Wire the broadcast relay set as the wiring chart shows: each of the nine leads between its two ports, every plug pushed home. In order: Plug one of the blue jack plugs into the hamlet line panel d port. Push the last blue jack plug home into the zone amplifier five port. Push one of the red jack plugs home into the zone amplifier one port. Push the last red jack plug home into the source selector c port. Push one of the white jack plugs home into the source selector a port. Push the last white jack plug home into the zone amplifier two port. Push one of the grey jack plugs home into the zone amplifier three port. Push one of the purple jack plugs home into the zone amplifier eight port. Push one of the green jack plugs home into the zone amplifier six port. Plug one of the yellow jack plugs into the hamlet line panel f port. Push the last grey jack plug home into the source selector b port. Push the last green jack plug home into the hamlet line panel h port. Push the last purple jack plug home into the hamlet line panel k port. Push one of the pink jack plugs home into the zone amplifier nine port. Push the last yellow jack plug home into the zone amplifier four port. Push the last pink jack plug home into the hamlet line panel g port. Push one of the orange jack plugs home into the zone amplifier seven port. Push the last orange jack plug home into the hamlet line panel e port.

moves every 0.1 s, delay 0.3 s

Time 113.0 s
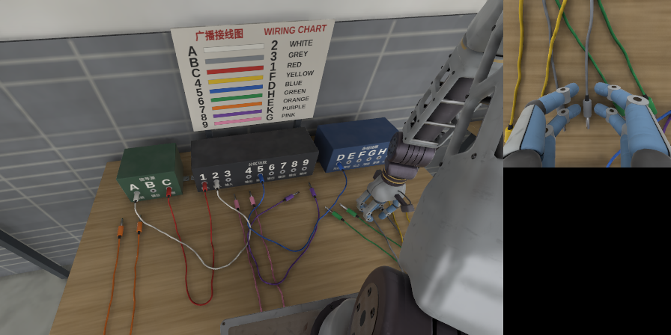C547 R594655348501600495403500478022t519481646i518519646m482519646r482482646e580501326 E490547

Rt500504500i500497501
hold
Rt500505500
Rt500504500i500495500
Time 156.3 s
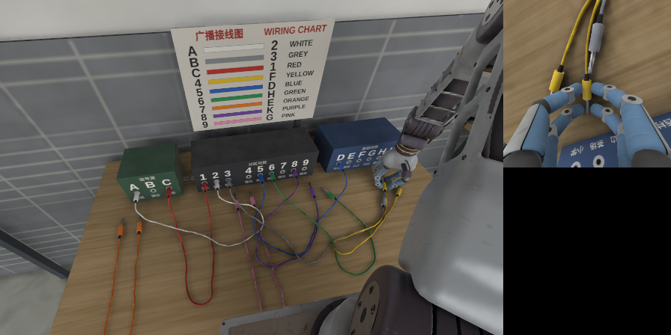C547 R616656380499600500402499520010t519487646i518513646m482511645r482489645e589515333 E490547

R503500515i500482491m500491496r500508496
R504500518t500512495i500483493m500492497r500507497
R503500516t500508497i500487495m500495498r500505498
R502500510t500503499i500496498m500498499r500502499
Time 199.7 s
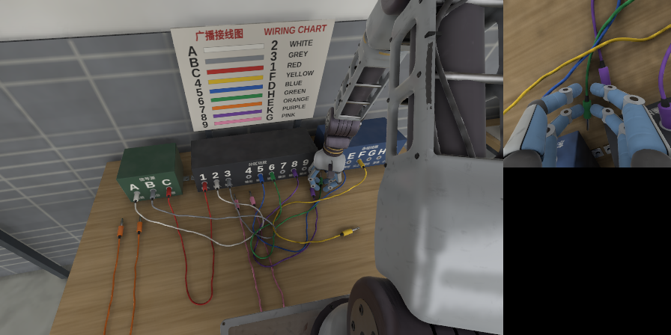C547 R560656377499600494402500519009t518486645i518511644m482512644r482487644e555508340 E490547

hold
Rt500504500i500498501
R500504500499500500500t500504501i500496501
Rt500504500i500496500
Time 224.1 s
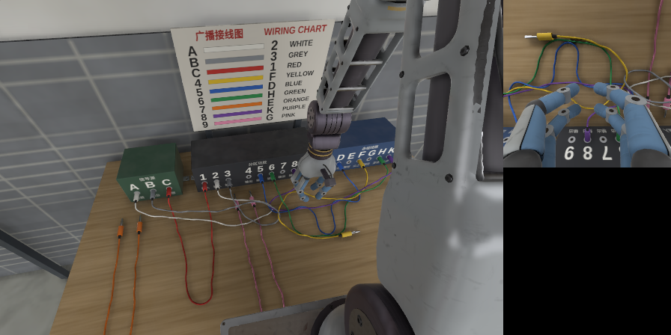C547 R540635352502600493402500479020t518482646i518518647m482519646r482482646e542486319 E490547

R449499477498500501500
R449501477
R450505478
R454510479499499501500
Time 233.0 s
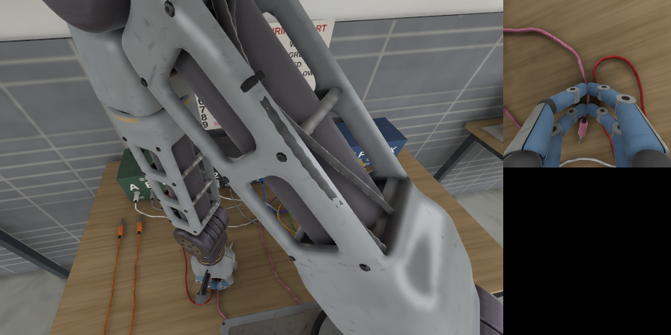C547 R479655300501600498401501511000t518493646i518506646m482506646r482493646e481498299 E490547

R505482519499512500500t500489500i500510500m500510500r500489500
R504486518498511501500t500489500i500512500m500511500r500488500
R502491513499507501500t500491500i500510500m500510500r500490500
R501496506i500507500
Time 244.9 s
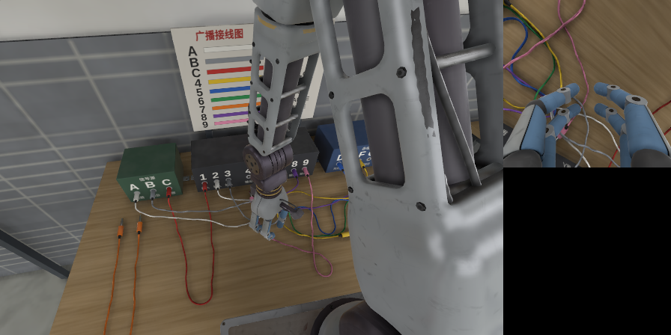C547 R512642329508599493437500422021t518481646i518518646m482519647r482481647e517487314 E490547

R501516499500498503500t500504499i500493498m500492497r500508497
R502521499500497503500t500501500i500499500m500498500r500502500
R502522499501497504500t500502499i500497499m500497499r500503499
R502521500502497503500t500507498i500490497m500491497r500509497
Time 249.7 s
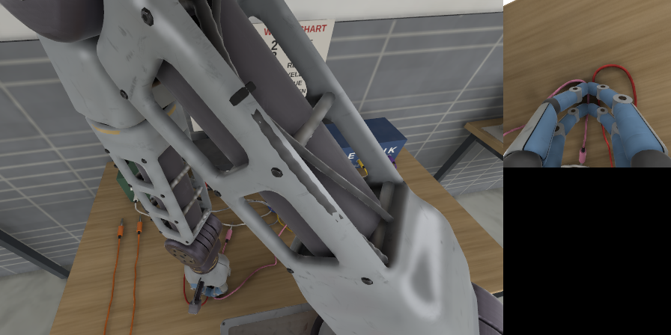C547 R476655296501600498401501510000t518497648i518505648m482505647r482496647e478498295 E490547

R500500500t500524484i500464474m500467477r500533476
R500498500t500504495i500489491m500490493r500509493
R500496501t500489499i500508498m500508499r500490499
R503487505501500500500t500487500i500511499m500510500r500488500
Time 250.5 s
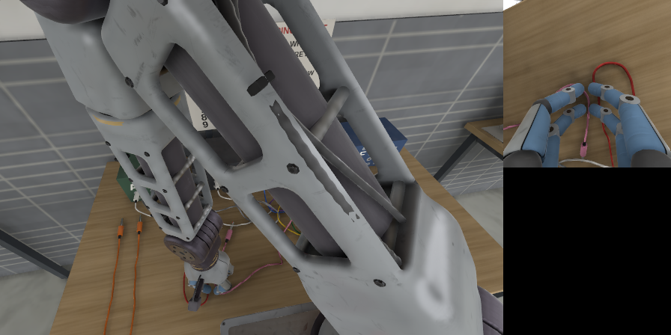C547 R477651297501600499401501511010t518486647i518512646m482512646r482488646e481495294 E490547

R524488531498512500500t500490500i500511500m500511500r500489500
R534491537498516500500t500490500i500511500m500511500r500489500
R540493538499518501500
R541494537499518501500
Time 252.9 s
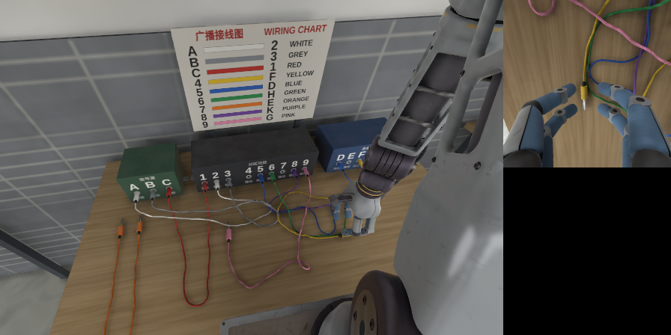C547 R566643332497600498479502598032t518477646i518524647m482524647r482476647e563487317 E490547

R528512501500501499500i500494500m500495500
R525516501t500504500i500494500m500495500r500505500
R516521500499501499500t500501500i500498500m500498500r500502500
R505523500t500507498i500489496m500490497r500511497
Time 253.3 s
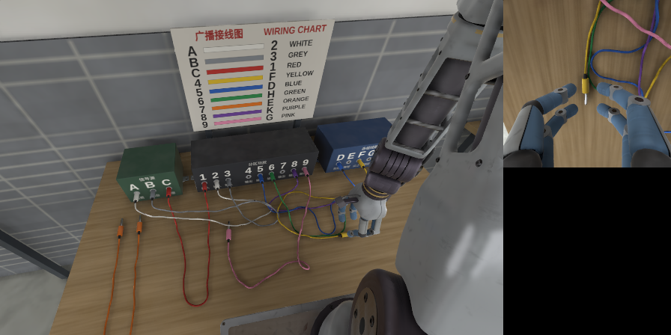C547 R572646332498600498479502598028t518478646i518521647m482522647r482478647e567489318 E490547

R495516499t500501500i500499500m500499500r500501500
R488508497t500502500i500496499m500497499r500503499
R484502497t500506498i500491497m500490497r500510497
R483501497t500500501i500503501m500501501r500498501
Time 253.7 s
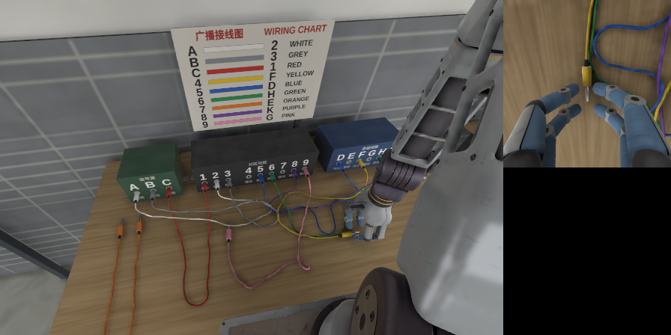C547 R577654332498600497480503598015t518483646i518514645m482516646r482485646e574496324 E490547

R484500497
R484500496i500508502
R484500496
R485500497501499500500i500505502m500502500
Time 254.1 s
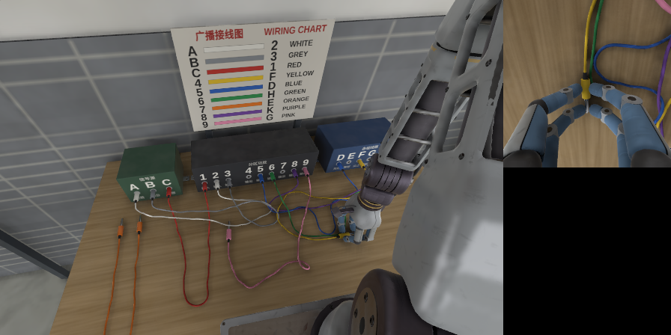C547 R571655331499600497480503598011t518485646i518512645m482512645r482489645e570498327 E490547

R491500498i500505502m500501500
R497501499500500500500
hold
hold
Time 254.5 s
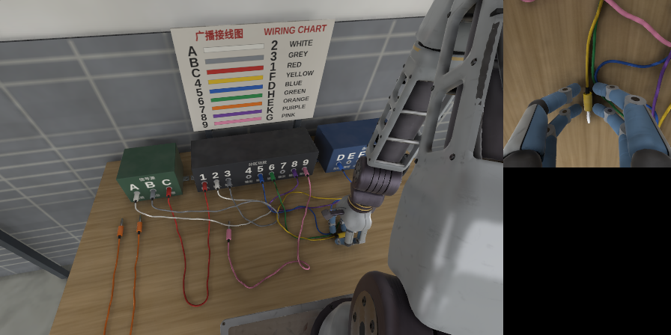C547 R565655330499600498480502598018t518483647i518517646m482517646r482483647e565498329 E490547

R506499502
R513498504501499500500
R516500505i500501501
R514502503501499500500i500498499
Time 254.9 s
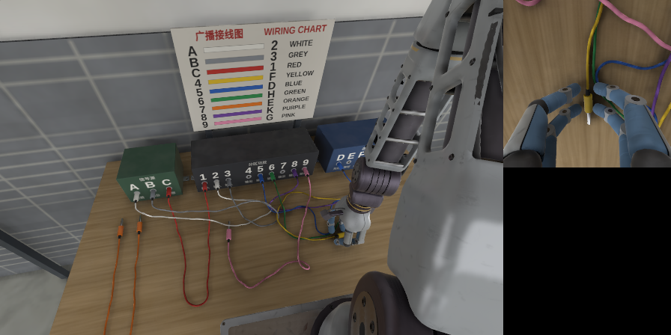C547 R564655330499600497480502598019t518483647i518518647m482517646r482483647e565497329 E490547

R509504502i500497499
R503505501t500498500i500499499m500502500r500498500
R496504500t500495500i500504500m500505500r500495500
R492503498t500492500i500509501m500508500r500492500
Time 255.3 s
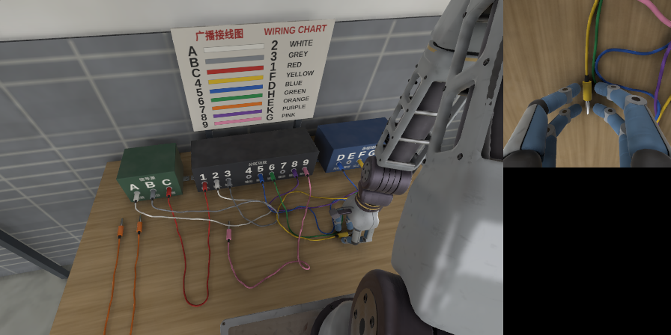C547 R570655331499600499479501598020t518483647i518519647m482517646r482483647e569497327 E490547

R489503498500500500500t500490500i500513501m500510500r500490500
R489502498t500491500i500509501m500511501r500489501
R489502497500500501500t500493500i500507501m500510501r500490501
R489502497r500492501
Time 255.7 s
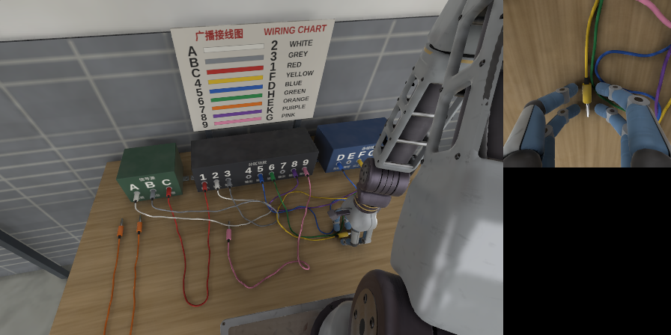C547 R569656331499600499479500598028t518478647i518522646m482521646r482480646e569498328 E490547

R488502497t501500500i500503500m500506501r500493501
R489502497t500502500i500499500m500501501r500499501
R493502498498500500500t500506500i500494500m500494500r500506500
R497501499t500508500i500490500m500489500r500511500
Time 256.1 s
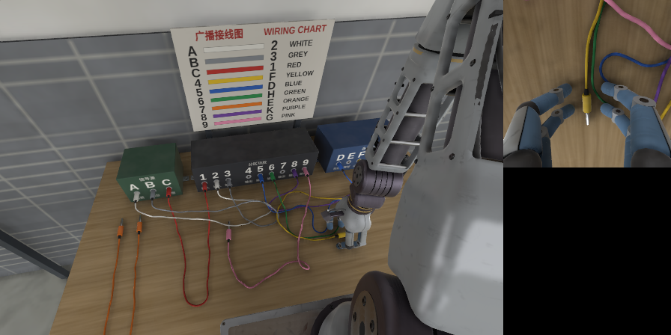C547 R564656330499600500479500598044t518470647i518529647m482530646r482471646e566498329 E490547

R499501499498500501500t500505500i500495500m500489500r500507500
Rt500505500i500494500m500495500r500505500
Rt500504500i500496500m500496500r500503500
Rt500506498i500491497m500492497r500509497
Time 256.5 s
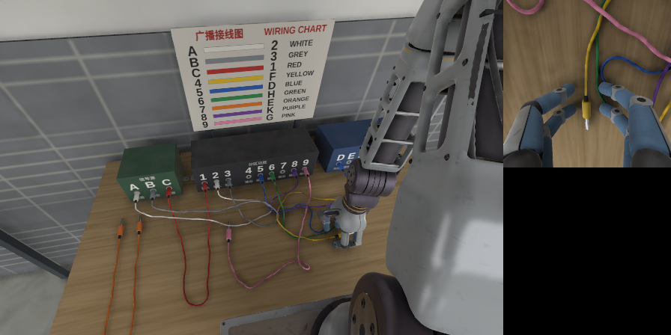C547 R562655330499600498479501598032t518477647i518524647m482525647r482476647e563498330 E490547

Rt500513495i500480493m500480493r500520493
Rt500517493i500475489m500475489r500525489
Rt500497502i500505502m500504502r500495502
Rt500490504m500508504r500491504
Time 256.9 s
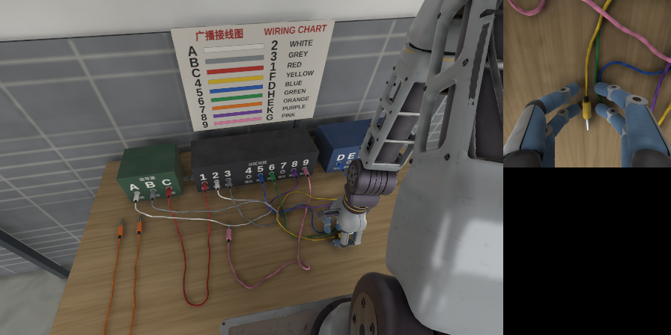C547 R562656329498600498479502598019t518482646i518517646m482518645r482483645e563498330 E490547

Rm500509504r500489504
Rr500493502
Ri500507502r500498500
Rt500501500m500502501r500501500
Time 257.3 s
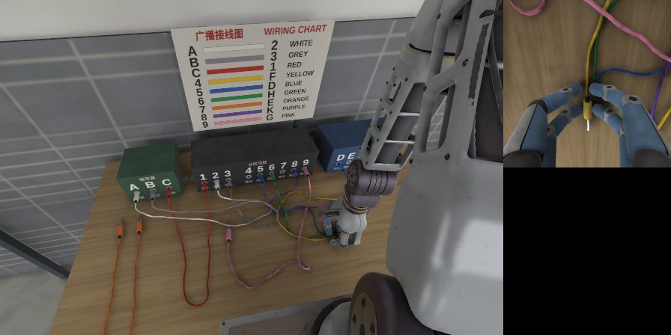C547 R562656329498600497479502598013t518483646i518512644m482516646r482483646e563498330 E490547

R506498502500500499500t500503499i500500501m500497499r500506498
R512494504t500506498i500494499m500491497r500511497
R520494505501500499500t500500501i500502501m500499500r500501500
R524498505502500499500t500498501m500502501
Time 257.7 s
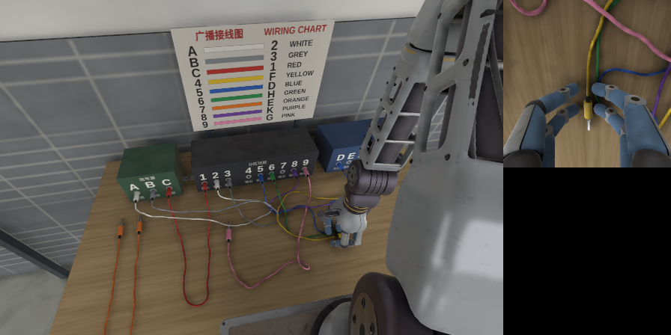C547 R562655329498600497479502598018t518481646i518515645m482518647r482480647e563498330 E490547

R520504504502500499500
R510508502t500499500
R504507501
hold
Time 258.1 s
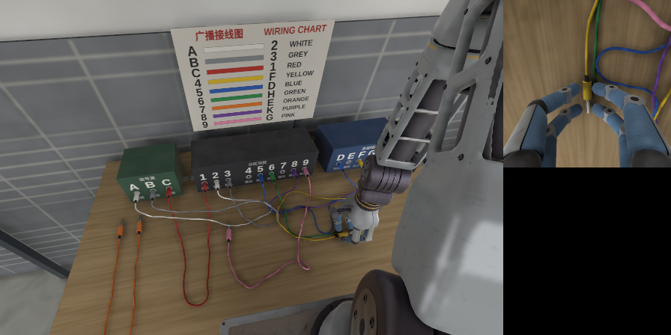C547 R570654331499600499479501598018t518482647i518517646m482516646r482483646e568496327 E490547

Rt500503500i500498500m500498500r500502500
Rt500505500i500496500m500496500r500504500
hold
Rt500504500i500496500m500496500r500504500
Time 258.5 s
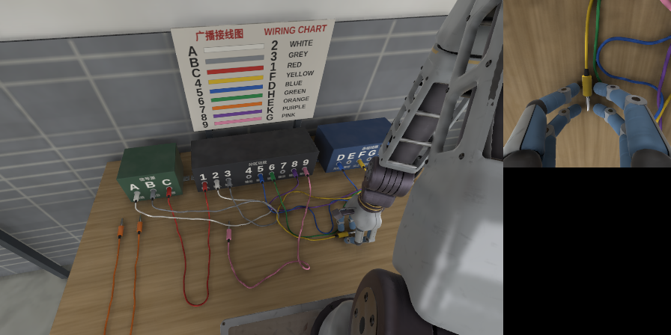C547 R572656332500600500479500598020t518482646i518518646m482517646r482483646e571498328 E490547

Rt500508497i500488496m500488496r500512496
Rt500517492i500476489m500477489r500523489
R503502500t500519491i500474487m500476487r500524487
R511501499500503500500t500516492i500478489m500485492r500515492
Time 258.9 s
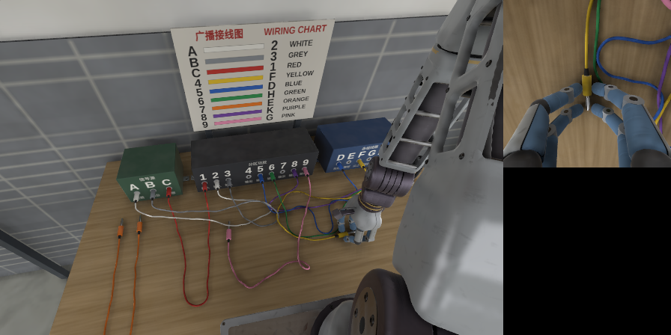C547 R572656332500600500479500598013t518486647i518515646m482513646r482486646e571498328 E490547

R518501498500505500500t500514494i500481491m500490495r500510495
R522501498501506500500t500512495i500482492m500491496r500509496
R522501497500506500500i500483492m500492497r500508497
R522500497500505500500t500511495i500484493m500493497r500507497
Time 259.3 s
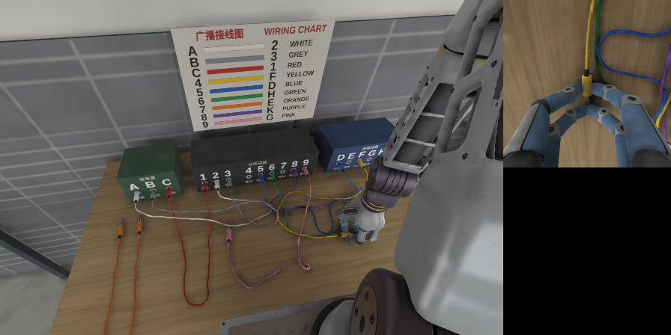C547 R575656331500600500481500598008t519488646i518512646m482505643r482494643e573498327 E490547

R518500498500504500500t500507497i500490496m500496498r500504498
Rt500501499i500498499m500499499r500501499
Rt500499500i500501500m500501500r500499500
R501500501
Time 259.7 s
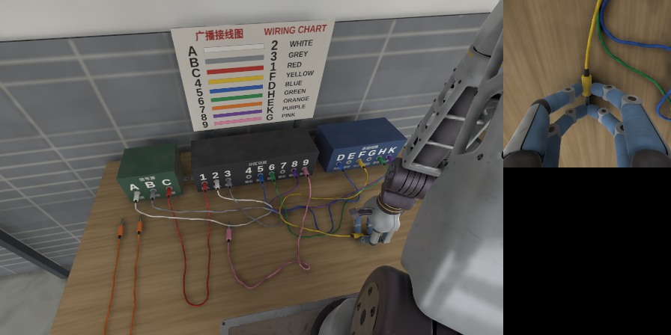C547 R584656330500600500489500599008t519488646i518512646m482506644r482494644e580498323 E490547

Rt500499500m500502500r500498500
Rt500499500i500501500m500502500r500498500
Rt500496500i500503500m500504500r500496500
hold
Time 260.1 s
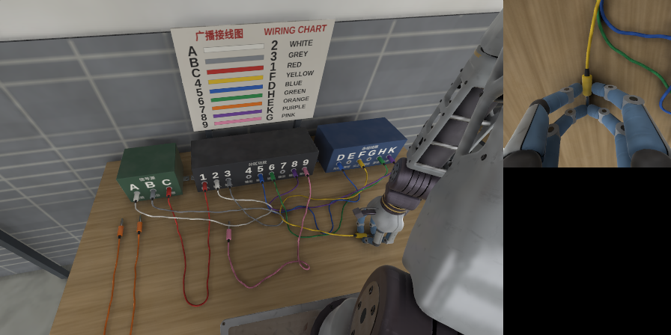C547 R586656330500600500490500600012t519486646i518514646m482506643r482494643e582499323 E490547

Rt500498500
Rm500505501r500496501
R497500500t500499500m500506502r500494502
R491497499i500501500m500507502r500494502
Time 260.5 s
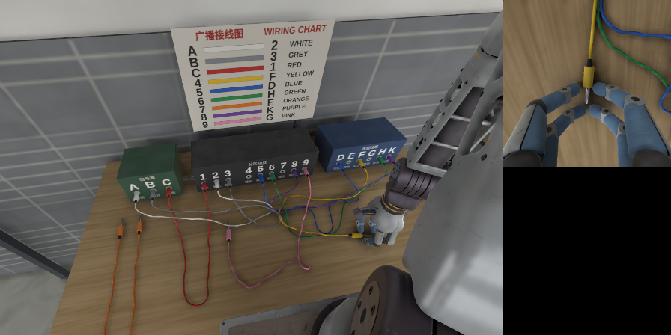C547 R586656330500600500490500600018t519483646i518517646m482510643r482490643e582499323 E490547

R485495499499500500500m500505502r500495502
R482493499
R482494499499500501500m500502501r500498501
R483494498t500500501i500501501
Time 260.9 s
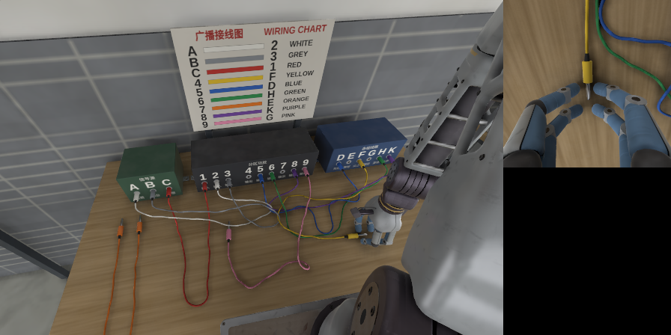C547 R583655330500600500490500600020t519482646i518518646m482516645r482485645e580498323 E490547

R487496499499500501500
R494497499
Rr500499500
R500500500
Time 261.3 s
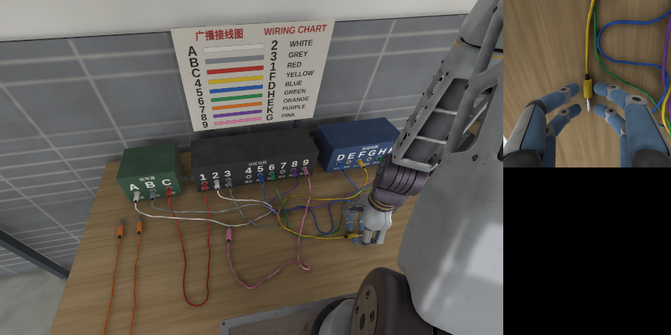C547 R576652329499600498490502600021t519482646i518519646m482518646r482482646e574495323 E490547

hold
hold
R497501500500499500500t500502499i500498499m500499500
R493501499500497500500t500501499r500501500
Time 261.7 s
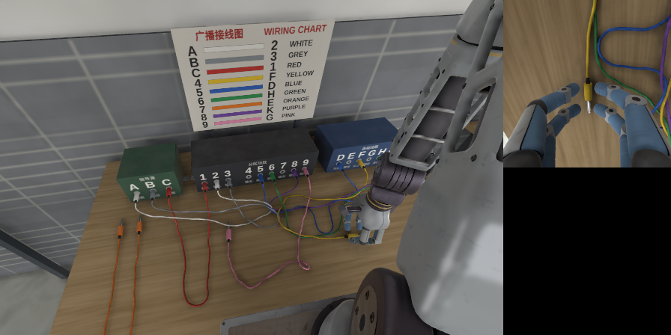C547 R575652329499600498490502599021t519482647i518519647m482518646r482482646e573495323 E490547

R491501499499496500500t500501500i500498500
R491501499499496500500
R491501499500496500500r500501500
R492501498500496500500
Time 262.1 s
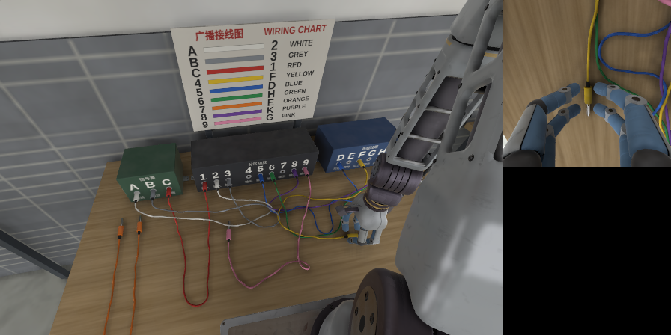C547 R573652329499600498487502599019t519483646i518518646m482517646r482482646e572495324 E490547

R493505499500497500500
R496509499500498500500
R498511500500499501500
R499510500
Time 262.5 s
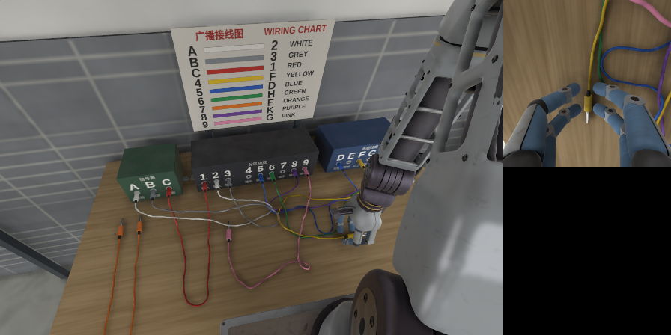C547 R569653329499600497482503598018t519483647i518517647m482517646r482483646e569495325 E490547

R500506500
Rt500504500i500497501m500499501r500503501
Rt500505500i500496501m500498501r500504501
Rt500506499
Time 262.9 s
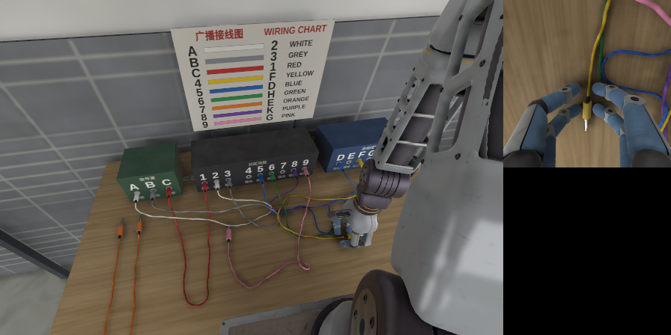C547 R569656329498600497480502598017t519483647i518516646m482516645r482483646e569498328 E490547

Rt500506500i500495500m500496501r500505500
Rt500505500i500494500r500506500
Rt500504501i500494500m500496501
Rt500505500i500495500m500496500r500505500
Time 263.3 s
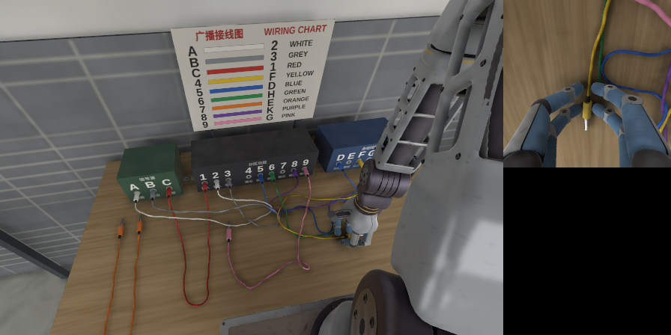C547 R569656329498600497481502598010t519488646i518514647m482515646r482483647e569498328 E490547

Rt500505500i500494500m500501500r500501500
Rt500506499i500494499
Rt500506499i500493499m500501500
hold
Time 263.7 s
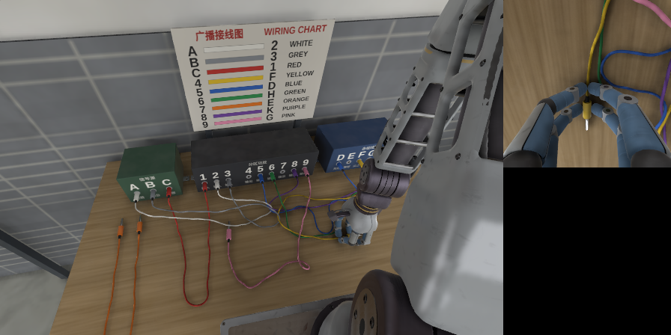C547 R569656329499600498480502598000t519493647i518509647m482513647r482485647e569498328 E490547

Rt500508496i500489495m500492497r500510496
Rt500520489i500472485m500474488r500527487
Rt500529480i500458471m500461475r500539474
Rt500531478i500455467m500458472r500541471
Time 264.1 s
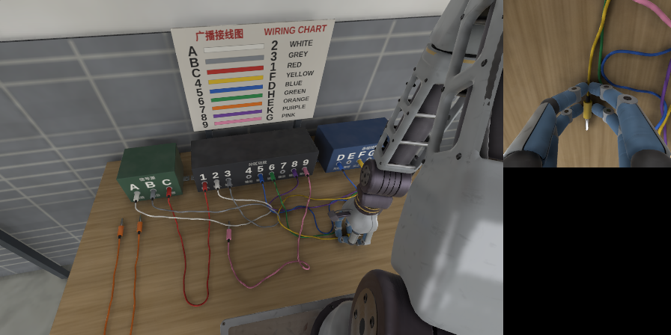C547 R569656329498600498480502598000t519495648i518510648m482514647r482486647e569498328 E490547

Ri500456467
hold
Ri500458468
hold
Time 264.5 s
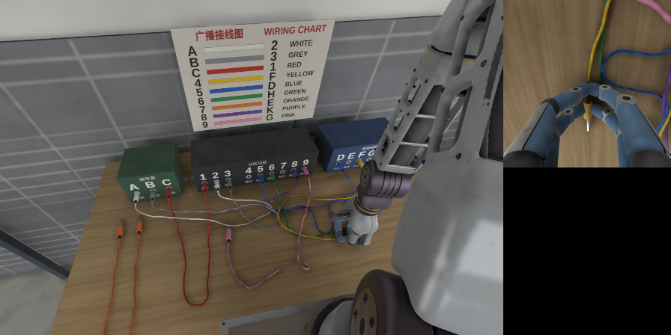C547 R569656329498600498480502598000t519498646i518506646m482512645r482490645e570498328 E490547

hold
R498493500
R496479501499500499500
R494462502
R491454504500499501500
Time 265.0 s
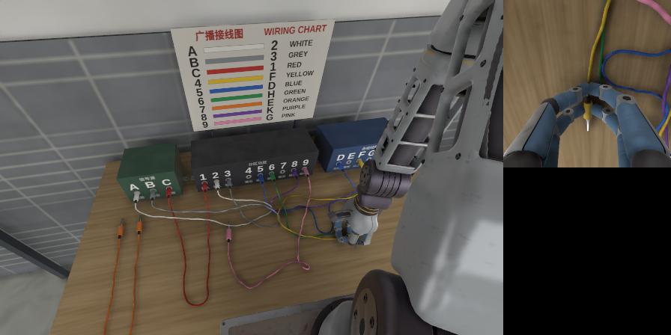C547 R569656329498600497480502598000t519498646i518507646m482512645r482490645e569498328 E490547

R486462506500494502500
R482476508500489501500
R479489510500485500500
R477495510500483501500
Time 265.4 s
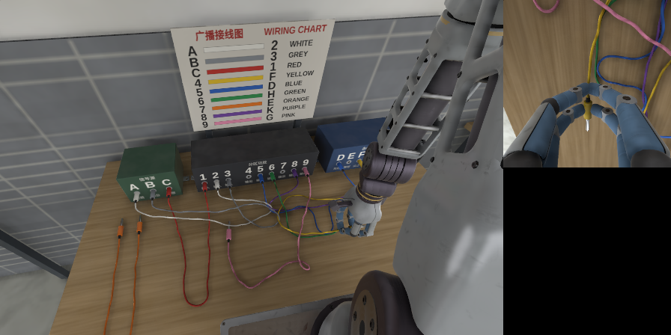C547 R566642329499600497480503598000t519498646i518507646m482512645r482490645e562486315 E490547

R476500511499482501500
R476500510499482501500
R475500510500482501500
R475500510500482501500
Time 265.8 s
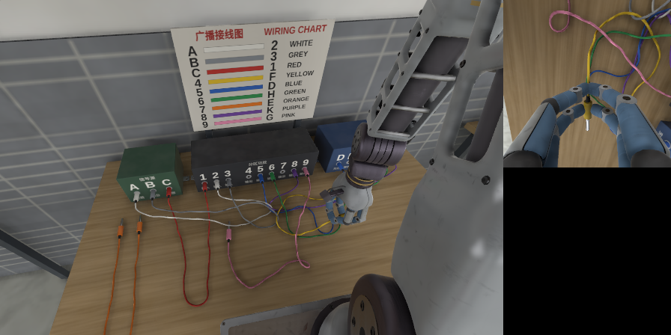C547 R557635333498600497460502592000t519498646i518507646m482512645r482490645e554481310 E490547

R475500511500483501500
R476500511500483501500
R476500511500482501500
R475500511500482501500
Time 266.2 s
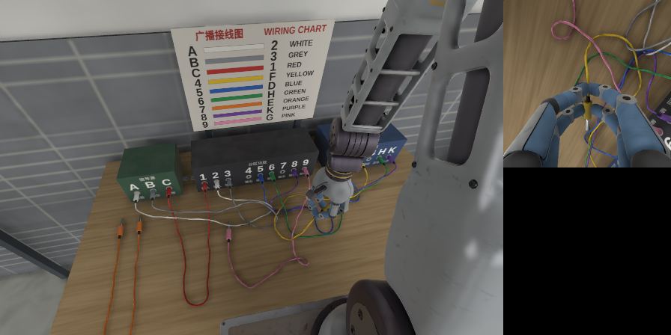C547 R547635338499600495437503578000t519498646i518507646m482512645r482490645e547482312 E490547

R475500510500482501500
R476500510500482501500
R476500511499483501500
R475500511499483501500
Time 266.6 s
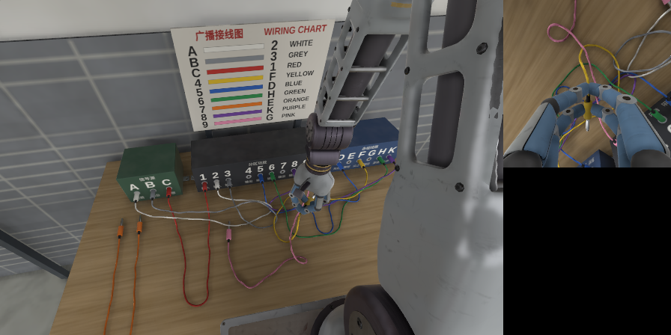C547 R536635342499600495419502559000t519498646i518507646m482512645r482490645e539483314 E490547

R475500511500482501500
R476500510500482501500
R476500510500482501500
R476500510500483501500
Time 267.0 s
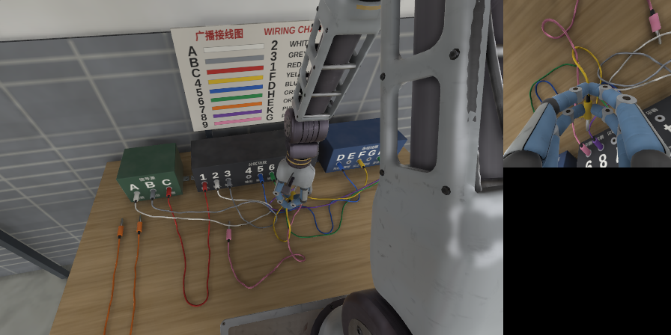C547 R526635347499600494407502536000t519498646i518507646m482512645r482490645e533485316 E490547

R476500510500483501500
R476502511500482501500
R479504510500483501500
R482507510500485501500
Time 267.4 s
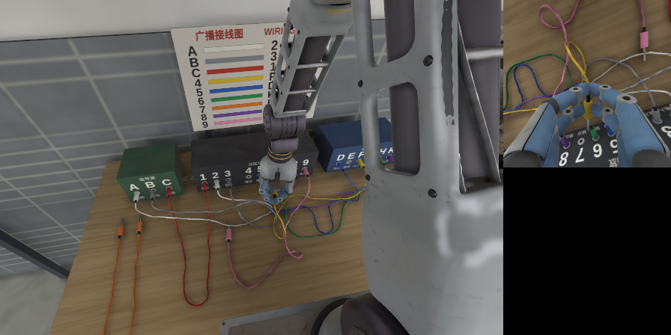C547 R515635351500600493400501510000t519498646i518507646m482512645r482490645e526487317 E490547

R482513512500491501500
R483520513
R487522512500499500500
R491519510
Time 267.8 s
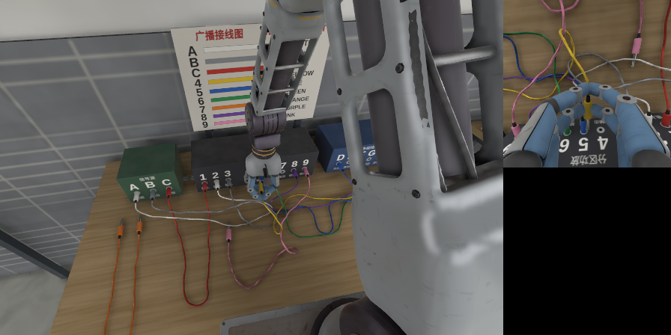C547 R506637355501600493401500485000t519498646i518507646m482512645r482490645e521490319 E490547

R495512506
hold
hold
hold
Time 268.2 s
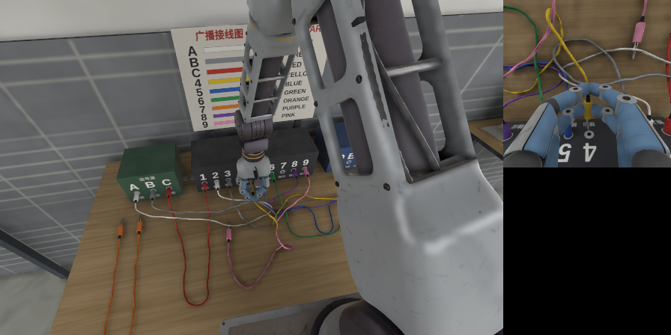C547 R501646360501600493402500481000t519498646i518507646m482512645r482490645e516497326 E490547

hold
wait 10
R500500501502499500500
R501500501504498500500
R500500503504498500500
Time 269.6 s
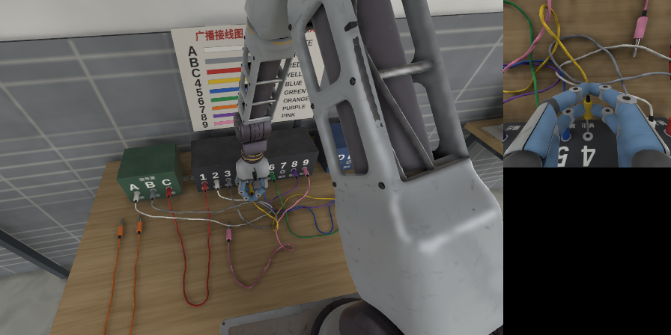C547 R500647361501600493402500482000t519498646i518507646m482512645r482490645e515498327 E490547

R499500505
R498500508
R499500509
R499499511
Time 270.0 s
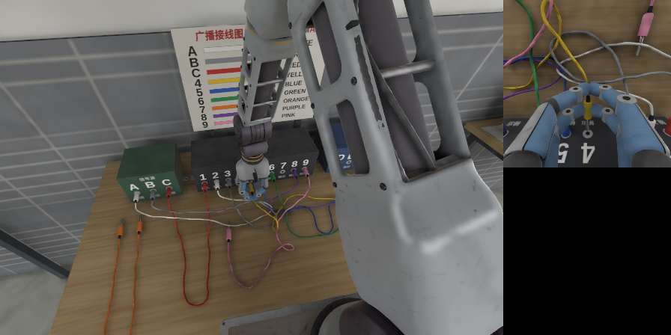C547 R500647362501600498402500479000t519498646i518507646m482512645r482490645e515498327 E490547

R498499513
R498499515
R497499519502500501500
R497499516
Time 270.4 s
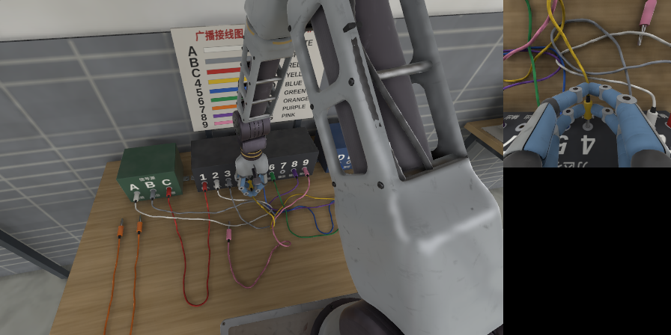C547 R500646366501600497402500479000t519498646i518507646m482512645r482490645e515499328 E490547

R497499515
R498502511t499528480i500459470m500463475r500536475
Rt499529479i500459468m500462474
R499503504i500458468m500462473r500537473
